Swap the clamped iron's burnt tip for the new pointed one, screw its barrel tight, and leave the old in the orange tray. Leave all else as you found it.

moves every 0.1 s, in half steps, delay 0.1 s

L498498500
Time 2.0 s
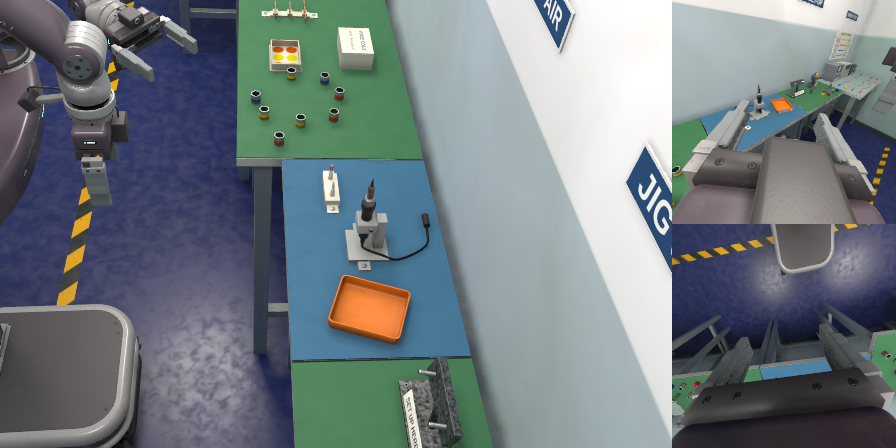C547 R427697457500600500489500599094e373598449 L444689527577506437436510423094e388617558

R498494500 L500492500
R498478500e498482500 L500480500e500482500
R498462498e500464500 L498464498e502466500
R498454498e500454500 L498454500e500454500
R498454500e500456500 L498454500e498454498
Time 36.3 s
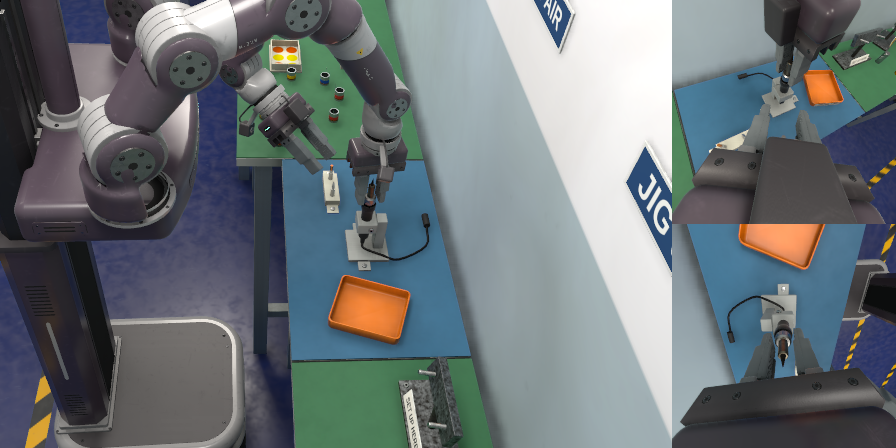C547 R536729489500600500401500484028e495620469 L515723501571557459449500414039e477620524

R498498500500612498500
R498498498500612498500
R498498498500612500500
R498498500500612500500
R498498500500614500500
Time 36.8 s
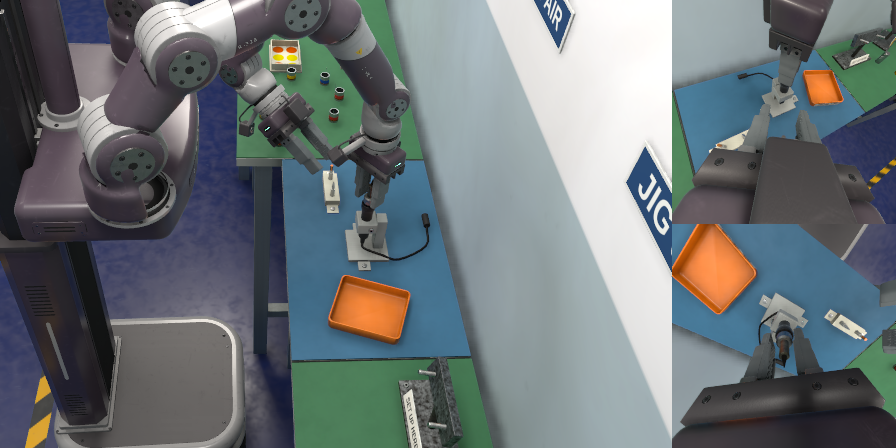C547 R536729489500600500437500578028e495620469 L515722501571557459449500414039e477620524

R498498500500612500500
R500498500500612500500
R498500500500612498500
R498498498500612498500
R498498498500612498500
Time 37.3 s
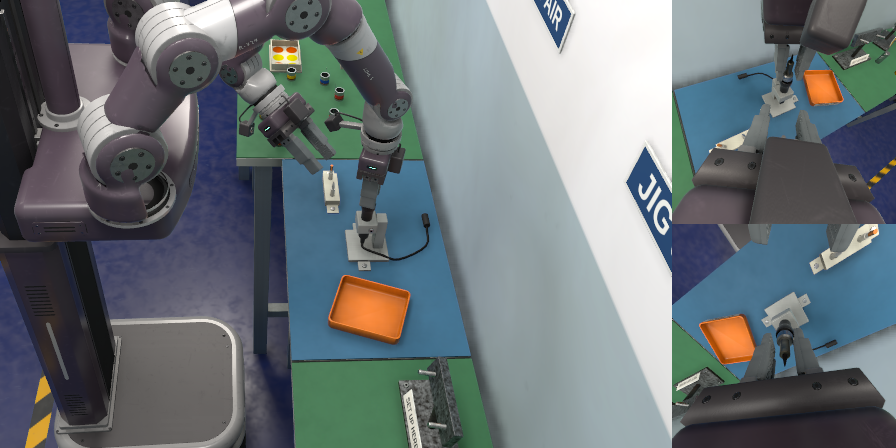C547 R536729489500600499535501593028e495620469 L515723501571557459449500414039e477620524

R498498500500612500500
R498498500500614500500
R500498500500612498500
R500498500500612498500
R498498500500610498500
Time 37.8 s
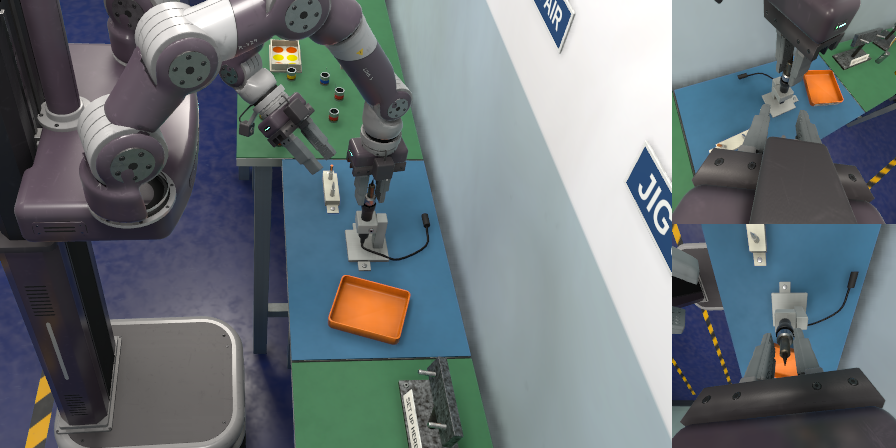C547 R536729489500600499599500516028e495620469 L515723501571557459450500414039e477620524

R498498498500594498500
R498498498500568500472
R498498500500512500500
R498500500500458500500
R498498500502418500500
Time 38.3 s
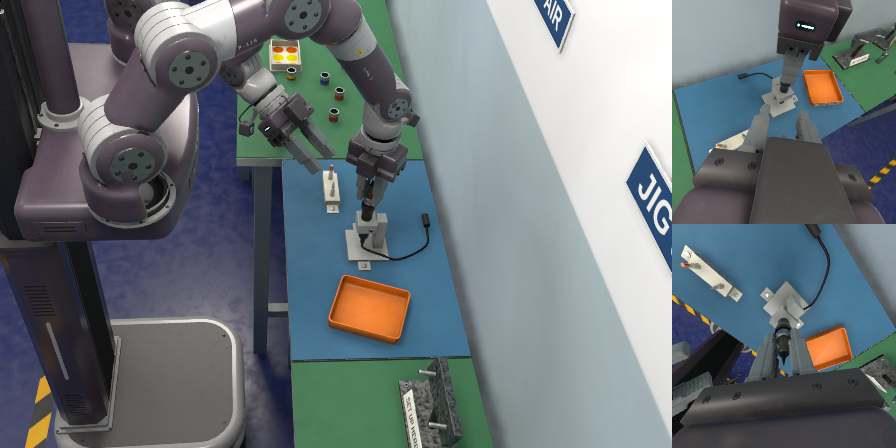C547 R536729489500600499588500452021e495620469 L515722501571557459449500414039e477620524

R498498500502396500500
R496498501500388500500
R496498501500388500500
R496498501500388502500
R494498501500388502500
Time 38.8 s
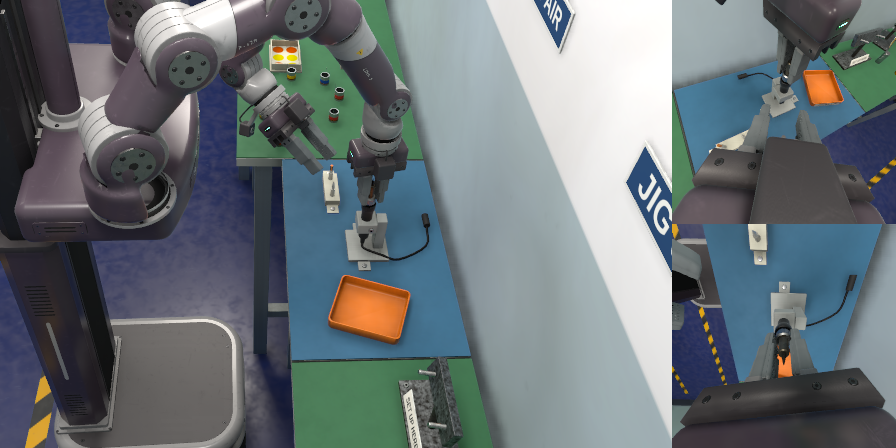C547 R537729489501600500592499540021e494620469 L515723501571557459449500414039e477620524

R494498501500388502500
R494498499498388502500
R494498499498386502500
R492496499498388502500
R492496497498388502500
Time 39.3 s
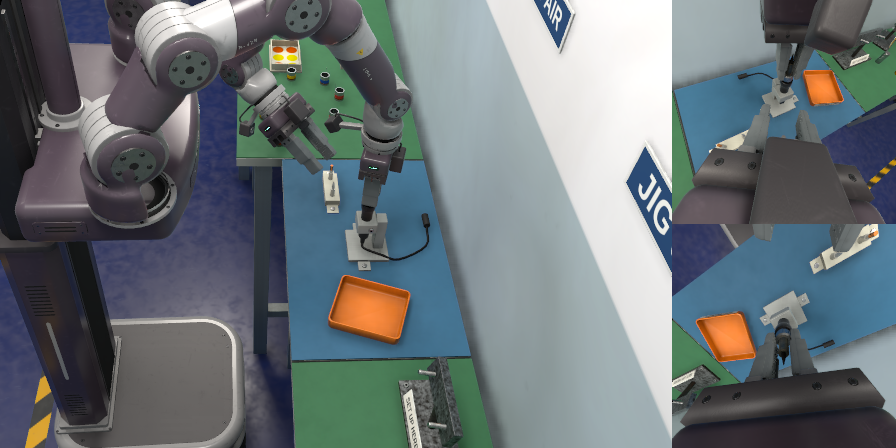C547 R537729489501600500512500599021e495620469 L515723501571557459450500414039e477620524

R492496497498388502500
R493496497498388502500
R493494495498388500500
R493494495498388500500
R493494495498388500500
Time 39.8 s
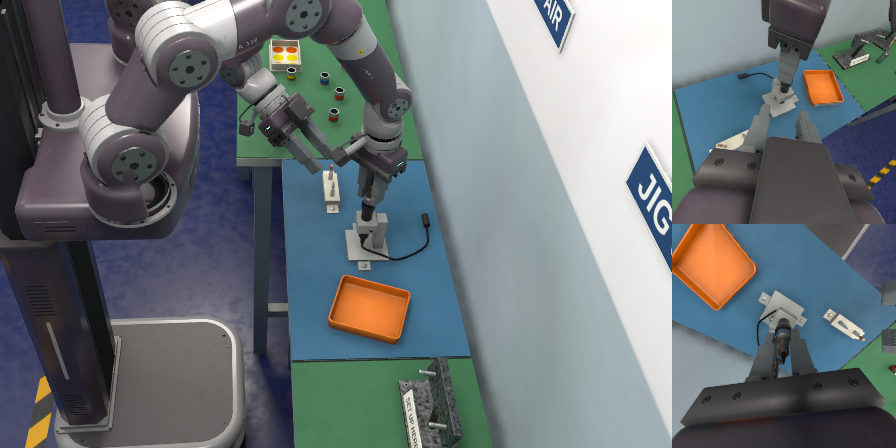C547 R537729490501600501420500560021e494620469 L515723501571557459450500414039e477620524

R495494495498386500500
R495494495498388500500
R495494495498388500500
R497494494498388500500
R497494494498388500500
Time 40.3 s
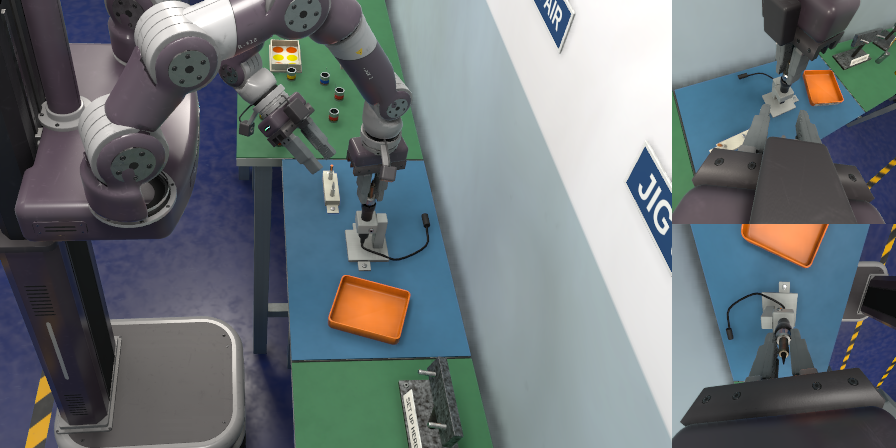C547 R536729490500600501408500461021e494620469 L515722501571557459449500414039e477620524

R499494494498388498500
R499494494500388498500
R499494496500392500500
R499494496500406500500
R499494496500426500500
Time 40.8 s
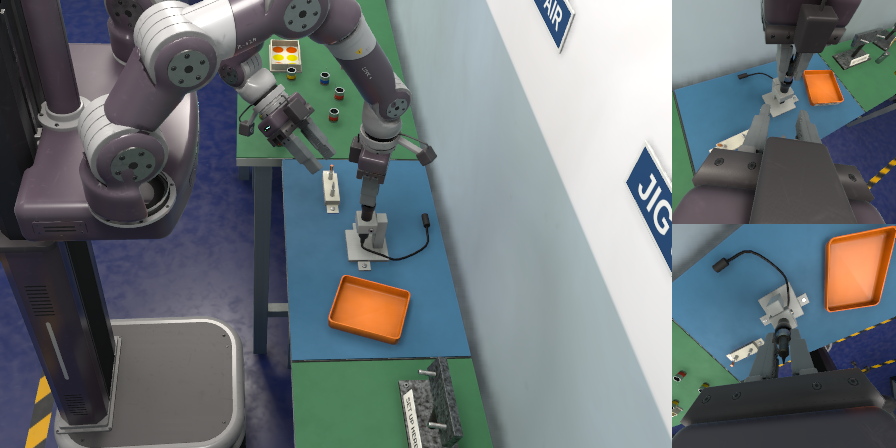C547 R536729489500600500487500401021e494620469 L515722501571557459449500414039e477620524

R499494496500458500500
hold
R500494498
hold
R498498498500500500500
hold
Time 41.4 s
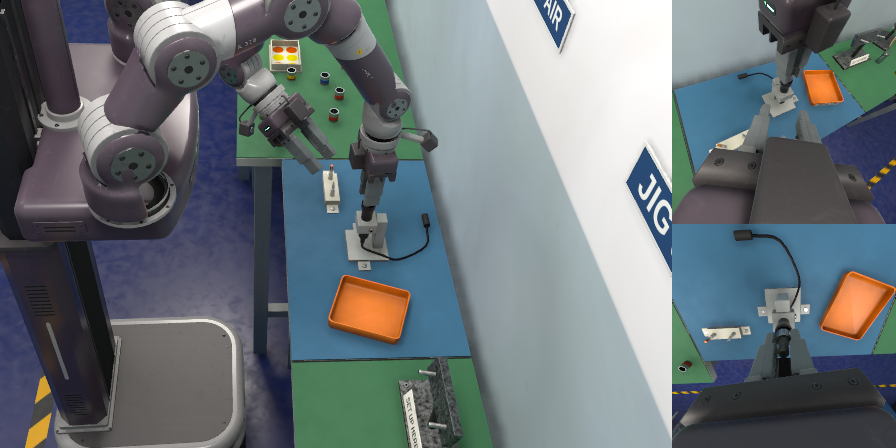C547 R536729489500600500522500402021e494620469 L515722501571557459449500414039e477620524

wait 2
R500496498500530498510
R500494498500560498508
R500496498500586500500
R498498498500604500500
R498500500500612500500
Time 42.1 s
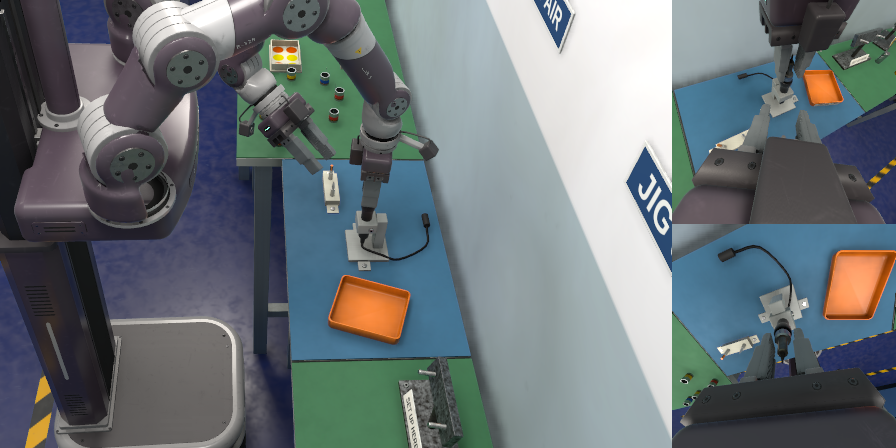C547 R536728489500600500483500401029e494619469 L515722501571557459449500414039e477620524

R498500500500612500500
R498500500500612500500
R498500500500612500500
R498500500500612500500
R498500498498612500500
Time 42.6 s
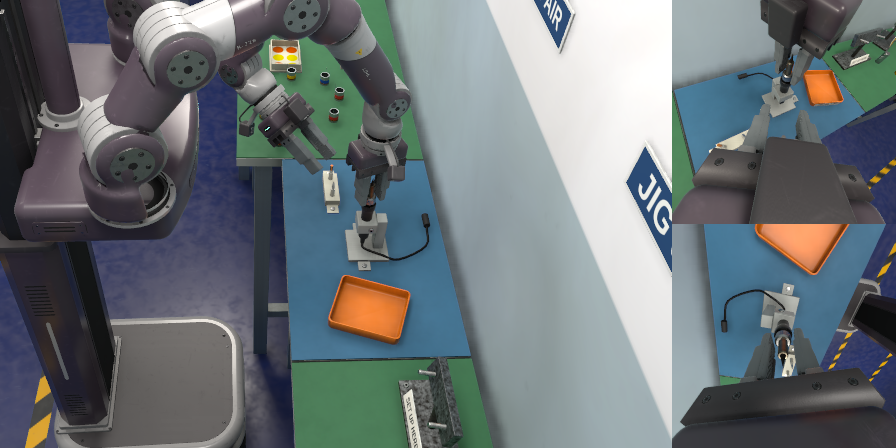C547 R536729489500600500406500465029e494620469 L515723501571557459449500414039e477620524

R498498498498612500500
R498498500500612498500
R498498500500612498500
R498498500500612500500
R498498500500612500500
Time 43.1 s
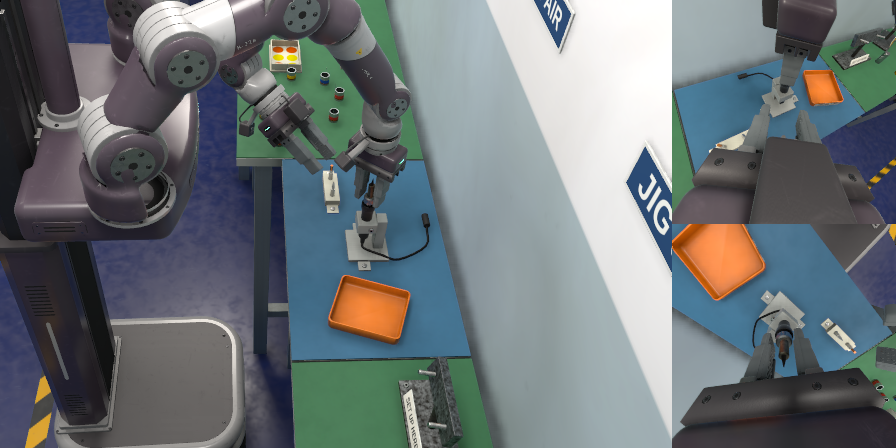C547 R536729489500600500422501563029e494620469 L515723501571557459449500414039e477620524

R498498498500612500500
R498498498500612498500
R498498500500614498500
R498498500500612500500
R498498500502612500500
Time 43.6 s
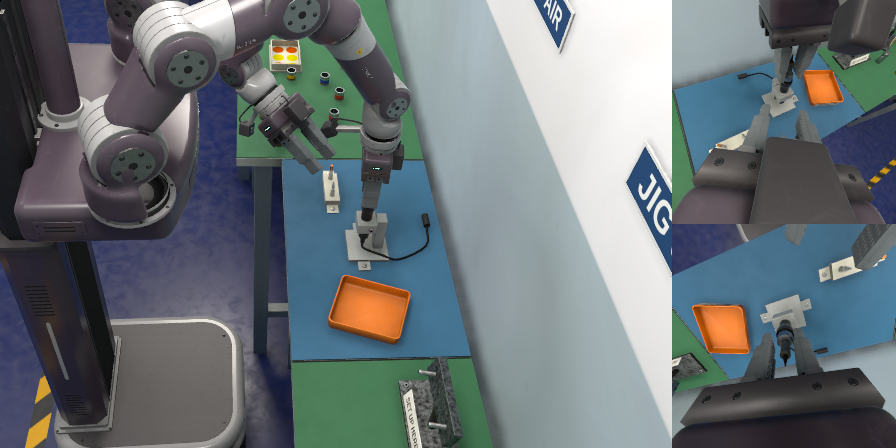C547 R536729489500600499516501599029e494620469 L515723501571557459449500414039e477620524

R500498500500612498500
R498498498500612498500
R498498500500612498500
R498498500500612500500
R498498500500612500500
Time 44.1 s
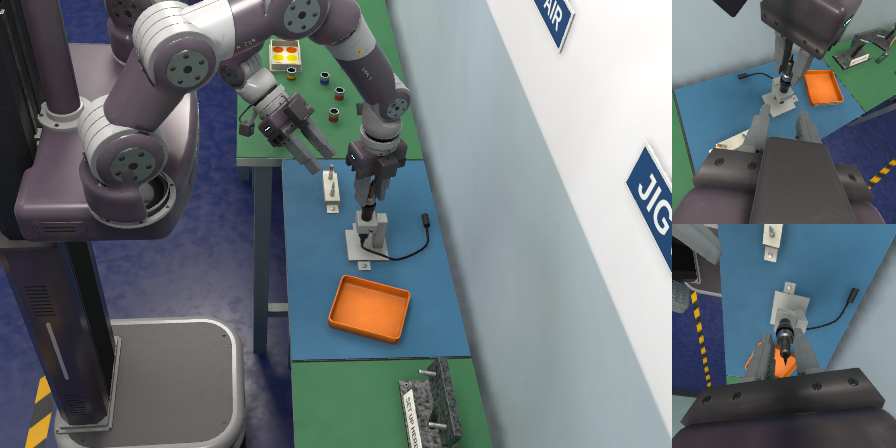C547 R536729489500600500593500536029e494620469 L515722501571557459449500414039e477620524

R498498498500610498500
R498498498500594498500
R498498500500568500471
R498498500500514500500
R498498500500458500500
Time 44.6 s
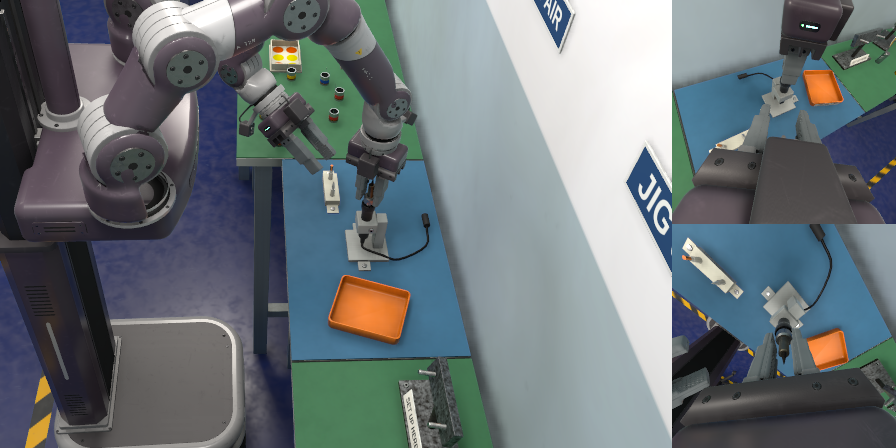C547 R536729489500600500586500449021e494620469 L515723501571557459449500414039e477620524

R498498500500418500500
R498498500500396500500
R496498501500388500500
R496498501500388502500
R496498501500388502500
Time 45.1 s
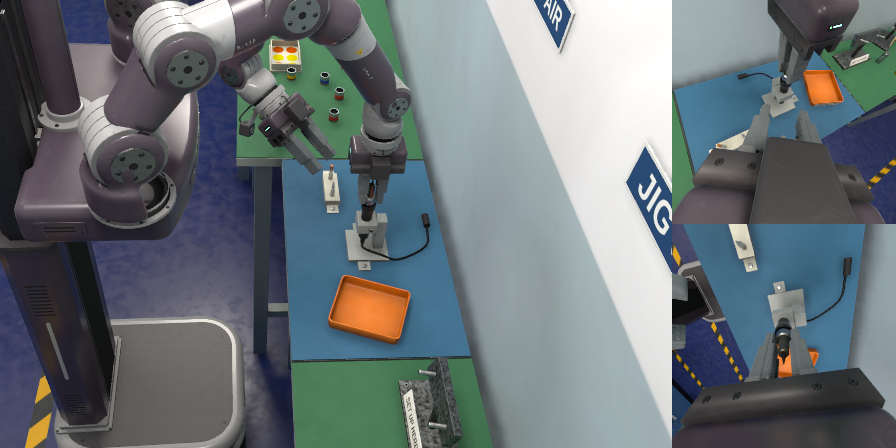C547 R536729489500600499598500520021e494620469 L515723501571557459449500414039e477620524

R494498501500386502500
R494498501500388502500
R494498499500388502500
R494498499500388502500
R494496499500388502500
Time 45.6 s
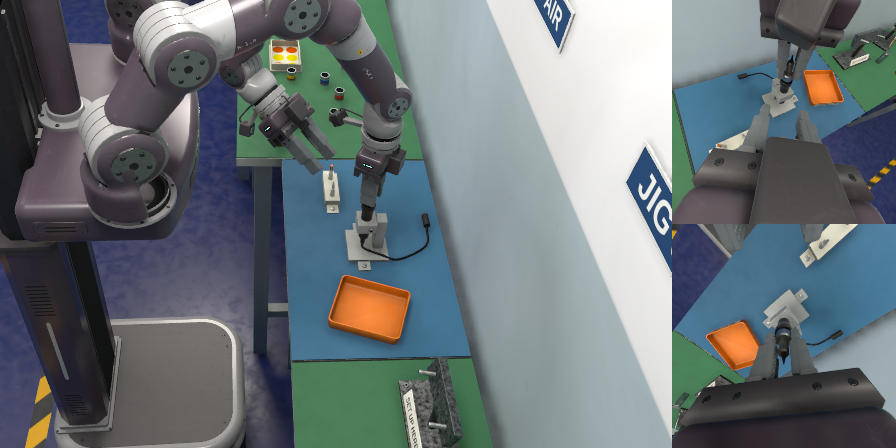C547 R537729489501600500532500595021e494620469 L515723501571557459449500414039e477620524

R493496497498388502500
R493498497498388502500
R493498497498388502500
R493498495498388502500
R493498495498386502500
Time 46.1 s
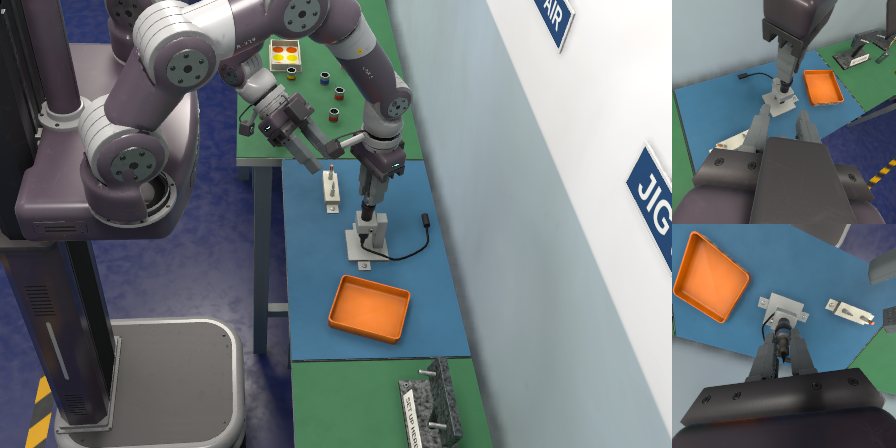C547 R537728489501600500435500576021e494620469 L515723501571557459450500414039e477620524

R493498495498386500500
R495498495498388500500
R495498495498388502500
R495498495498388502500
R497498494500388500500
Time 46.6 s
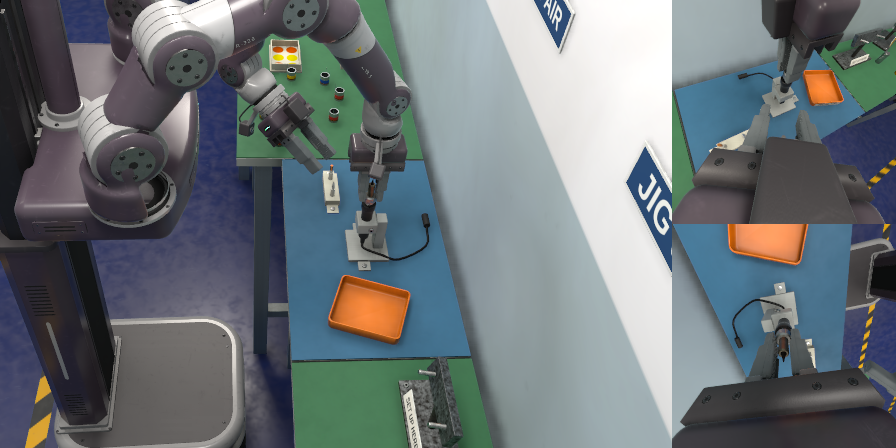C547 R536728489500600500402500481021e494620469 L515722501571557459450500414039e477620524

R497498494500388500500
R497498496498388500500
R497498496498388500500
R497498496500390500500
R497498496500406500500
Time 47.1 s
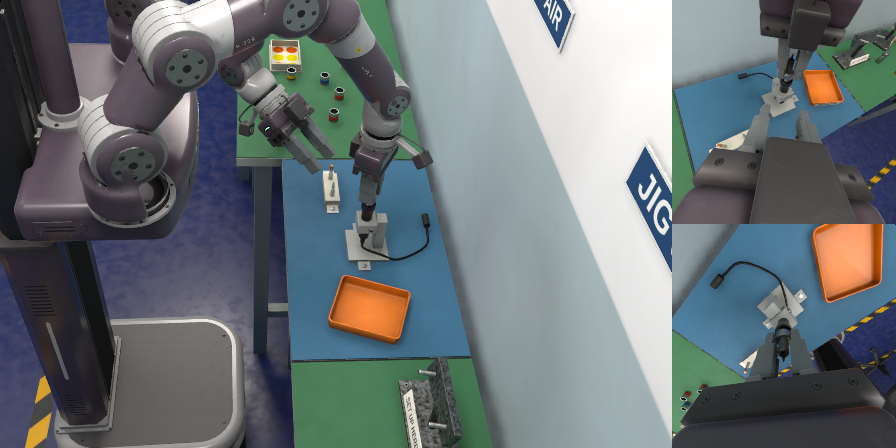C547 R536728489500600500467500406021e494619469 L515722501571557459449500414039e477620524

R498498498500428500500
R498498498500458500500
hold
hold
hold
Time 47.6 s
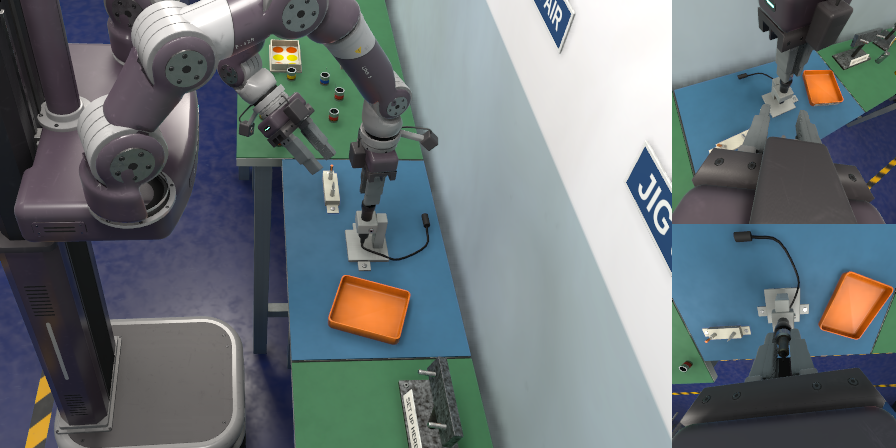C547 R536728489500600500521500402021e494619469 L515722501571557459449500414039e477620524

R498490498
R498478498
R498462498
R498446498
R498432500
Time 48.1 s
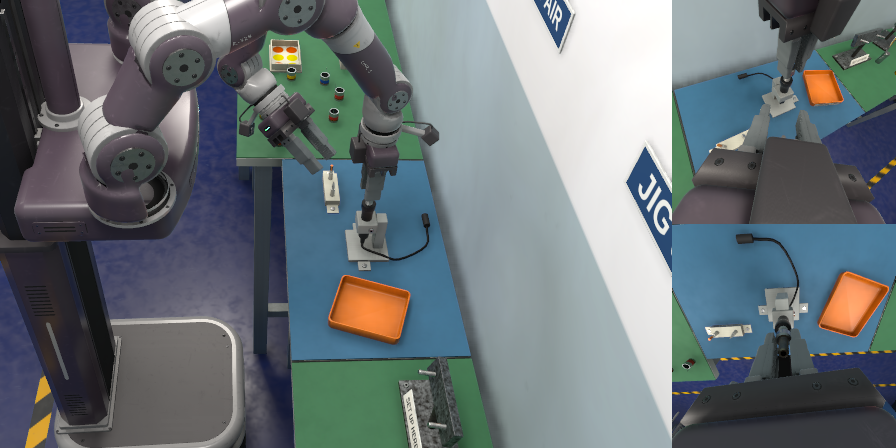C547 R536724489500600500521500402022e492617468 L515723501571557459449500414039e477620524

R498426500
R497430496
R494444487500502500500
R486468460500512500500
R476492431498522502500 L500498498
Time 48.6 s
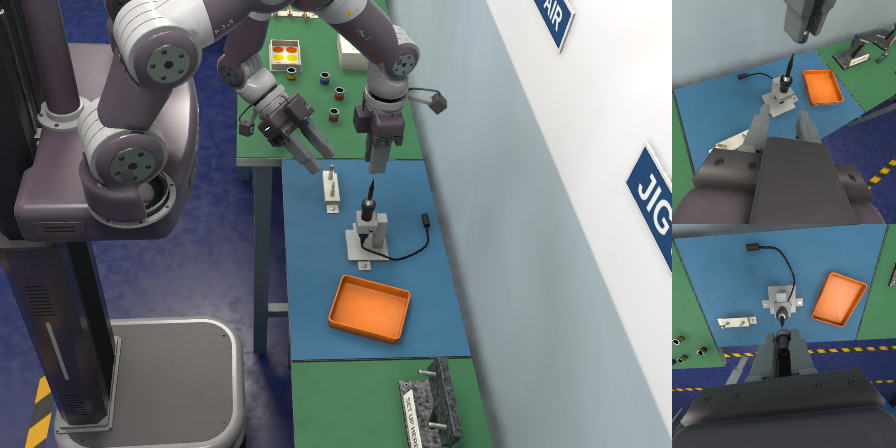C547 R535706488501600500521500402020e485607464 L515723501571557459449500414039e477620524

R471502411498526502500 L507498493
R468506404500528500500 L518498487
R466508400500530500500 L533500479
R466506400498530500500 L548498471
R468506400498530500500 L556498466
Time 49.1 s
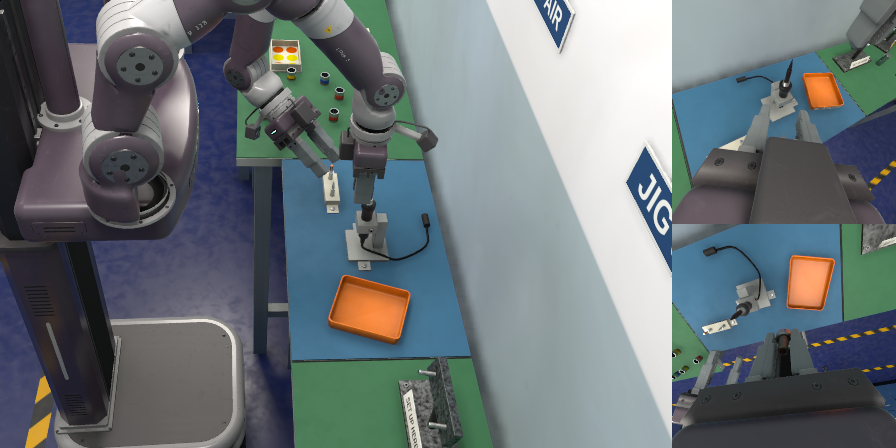C547 R529707465500600501497501400020e479602453 L519723499571557458449500414039e478620522

R468508402498528500500 L558498466500500500497
R469508407498526500500 L556498466
R470504419498524500500 L552498468
R479502440498518500500 L539498476
R485502464498512500500 L524498486
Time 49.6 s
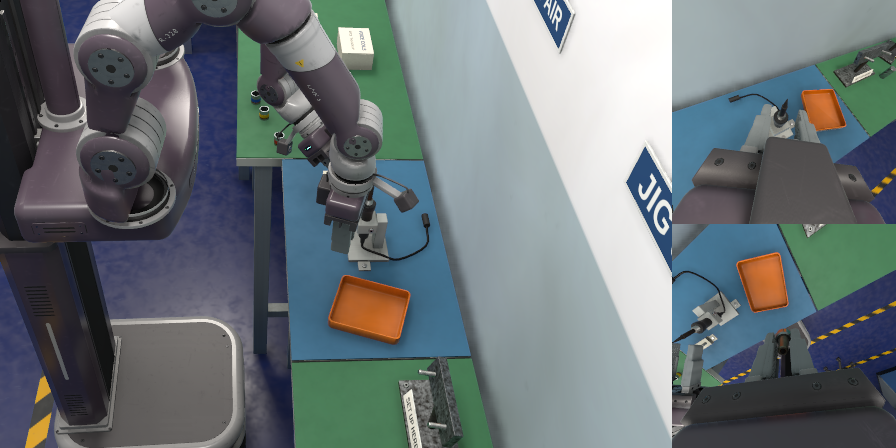C547 R521709440501600501472501404020e475599441 L535723489570558459449500414036e481621518

R492500485 L509498495
L502498500
R498498500498500500500
hold
hold
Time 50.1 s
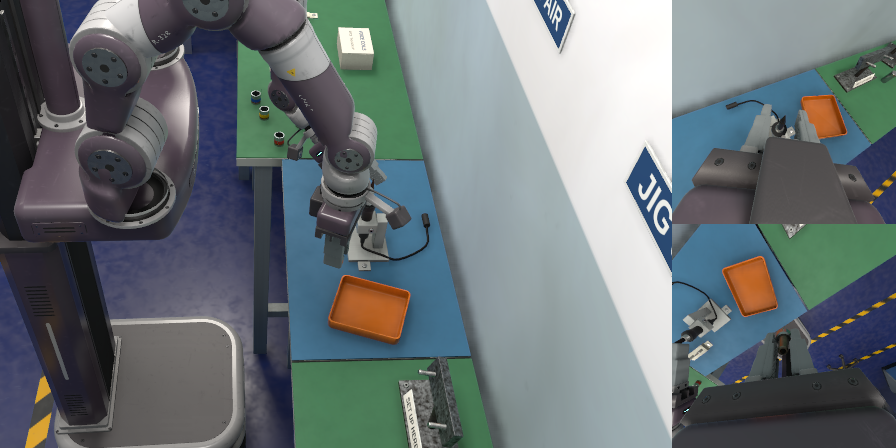C547 R519709435500600500467500406020e474599439 L539723487571558459449500414036e482622517

hold
R498498502
R499498504 L496498503
L497498505
hold
hold
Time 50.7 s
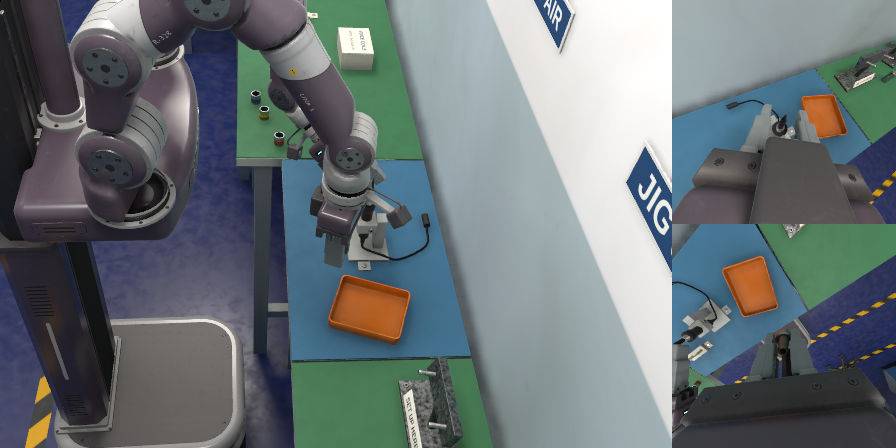C547 R519709435500600500467500406020e474599440 L538723488571558459449500414036e482622517

hold
L498502500500500500486
L498506498500500500464
hold
L500502500
hold
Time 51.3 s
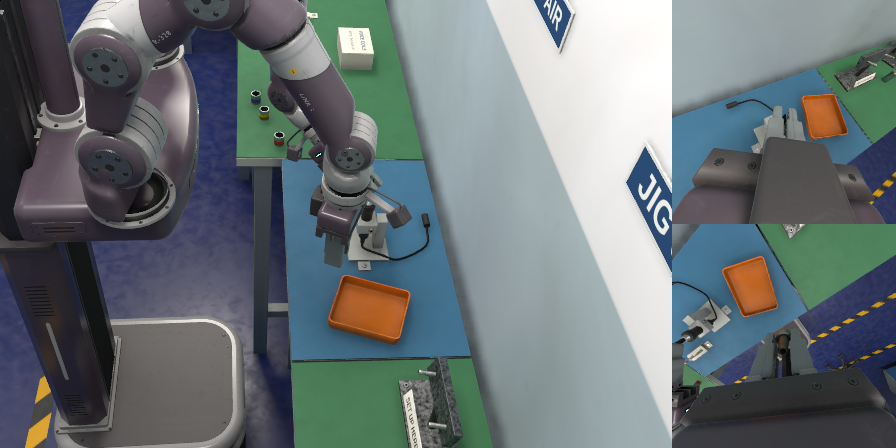C547 R519709435500600500467500406020e474599440 L538724487571557459449500414008e482623517

L500500500
L498492500
L498482500
L498470500
L498464500
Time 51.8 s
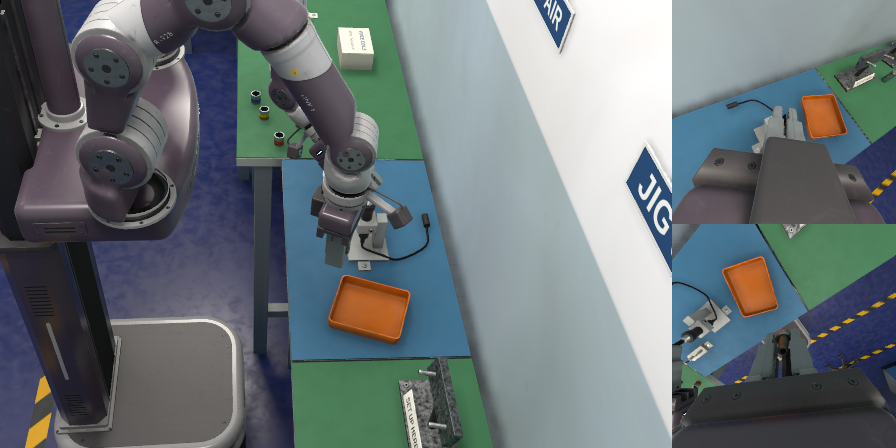C547 R520709435500600500467500406020e474599440 L538722487570558459449500414008e481621517

L498466500
L498472500
L498482502
hold
hold
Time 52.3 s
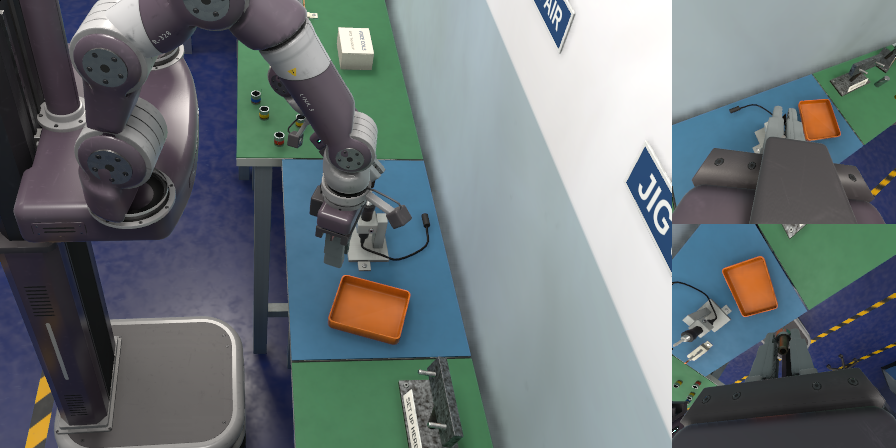C547 R519709435500600500467500406020e474599440 L539715487571558459449500414008e478616519

L498500500
hold
hold
L495500491
L494500475
L491504449
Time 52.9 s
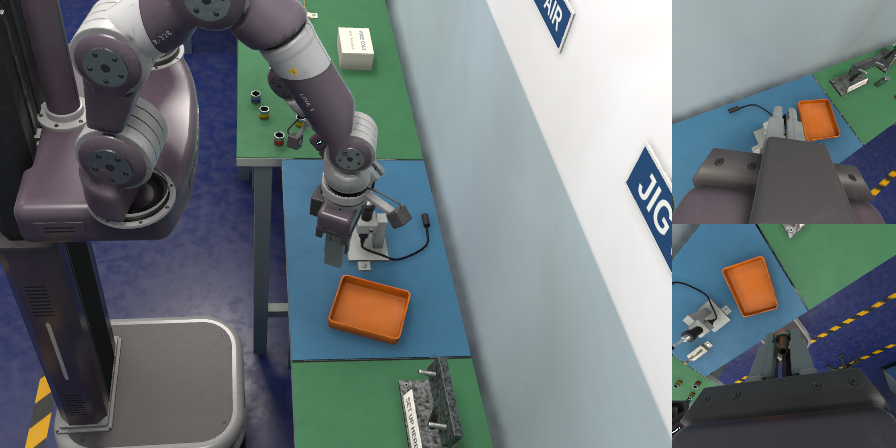C547 R519709435500600500467500406020e474599440 L538716486571558459449500414008e477616518

L490510427
L490522413
L491534408
L496550414
L503564423
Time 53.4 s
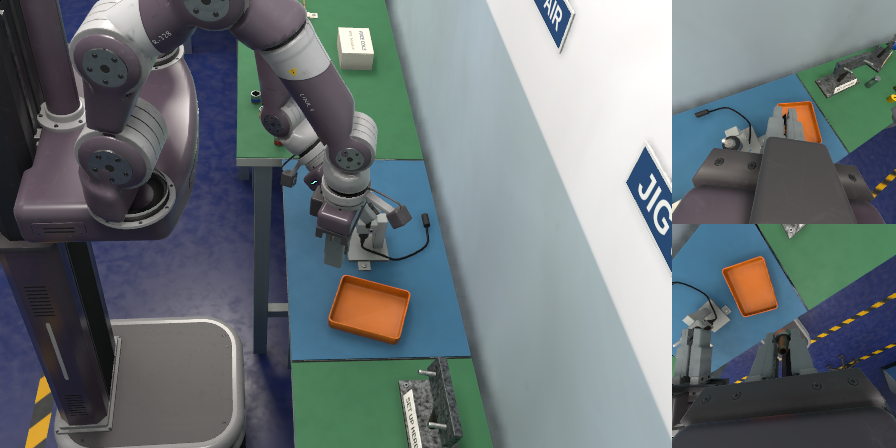C547 R519709435500600500467500406020e474599440 L537722464571558459450500414008e476622504

L507574432
R498498502 L508578442
L508576454
L505568467
L501562482
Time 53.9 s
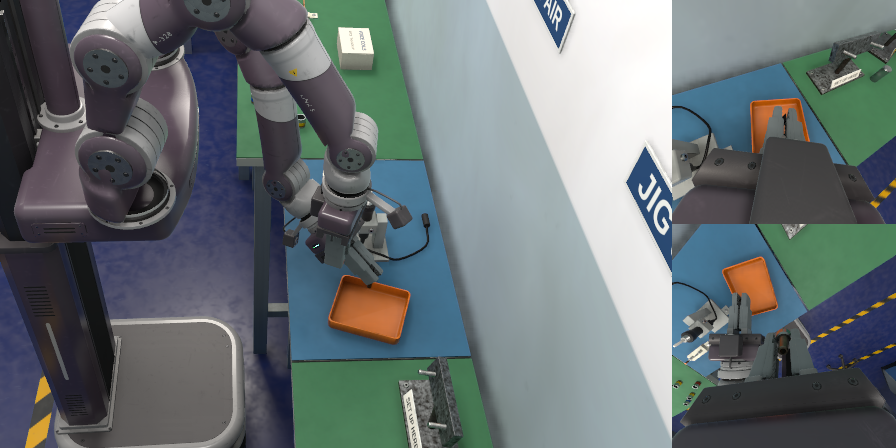C547 R519709435500600500467500406020e474599440 L539742448571558459450500414008e479642490

L499554492
L500542500
L498530502
L499516504
hold
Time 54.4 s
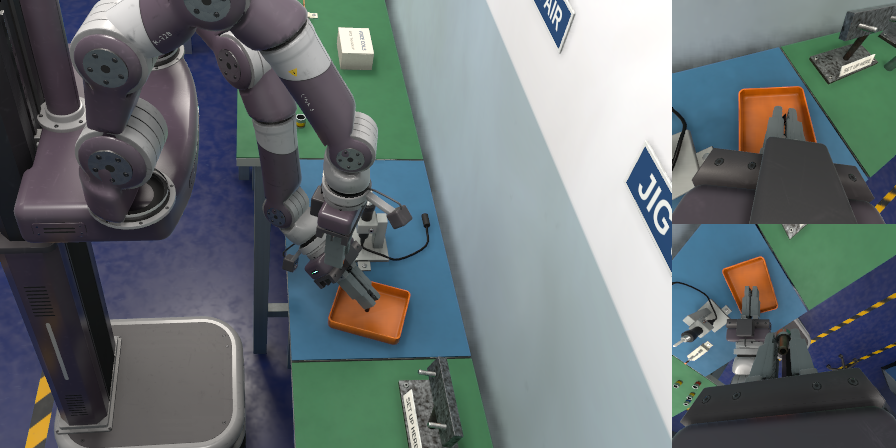C547 R519709435500600500467500406020e474599440 L539755446571558459449500414008e481655486

L498498502
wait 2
L498502502
L498506500
L498508500
L498508502
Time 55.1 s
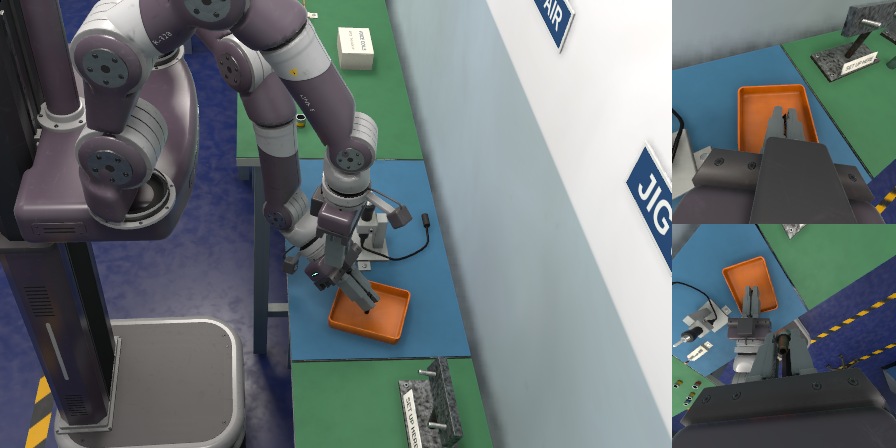C547 R519709435500600500467500406020e474599440 L539756446571558459449500414008e481657486

L498510502
L498508502
L496498503
hold
hold
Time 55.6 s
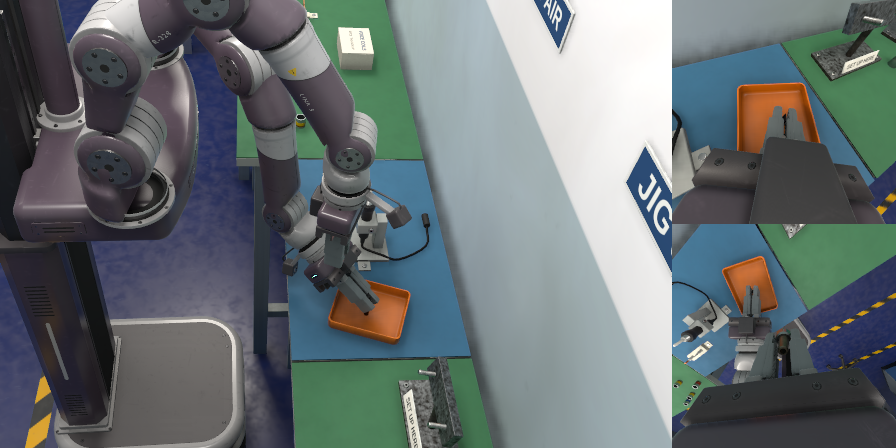C547 R519709435500600500467500406020e474599440 L539757446571557459449500414008e481658486

hold
L498498502
hold
hold
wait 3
L498500500500500500520
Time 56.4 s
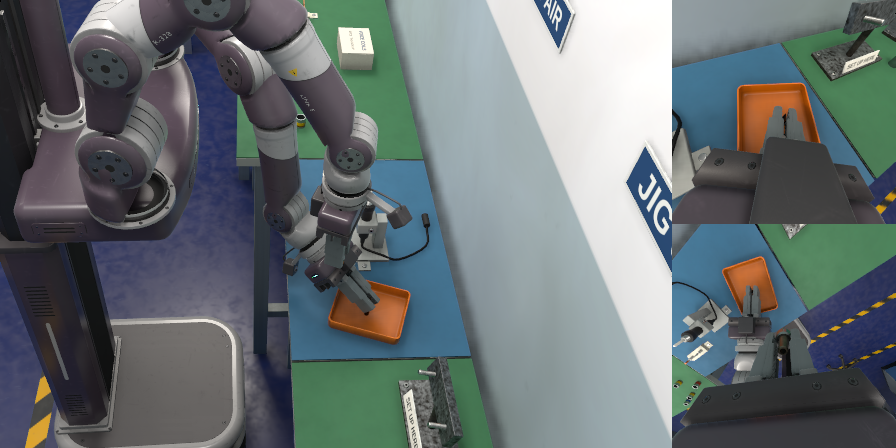C547 R519709435500600500467500406020e474599440 L540757446571558459449500414008e481658486

hold
hold
hold
L497494505
L489486508
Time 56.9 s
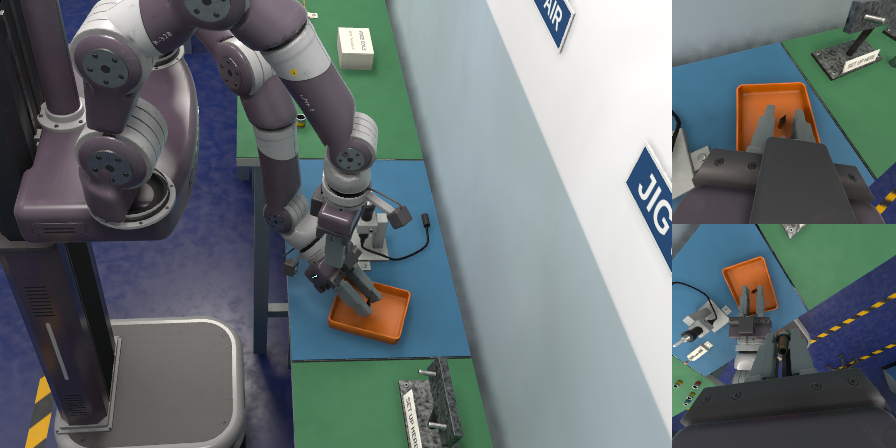C547 R519709435500600500467500406020e474599440 L540757446570558459449500414028e481658486

L478476515
L463462525
L453454541
L452458563
L457470583
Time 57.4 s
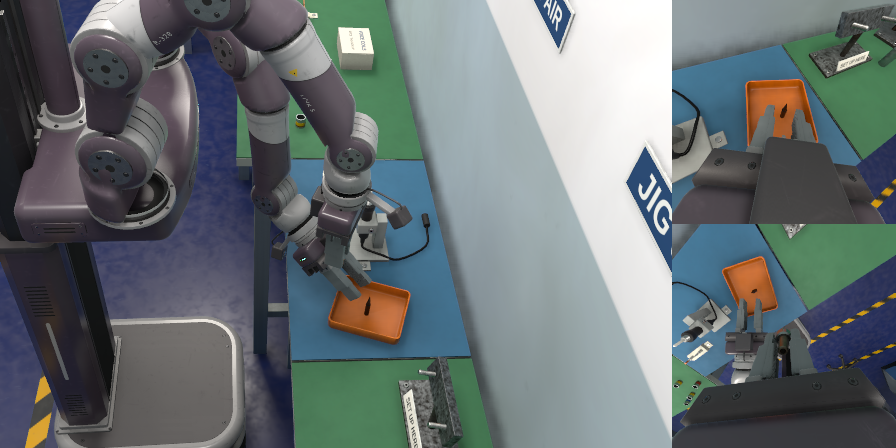C547 R519709435500600500467500406020e474599440 L533750451570558459449500414028e479649488

L465480594
L469488597
L472490599
L472492601
L476494602
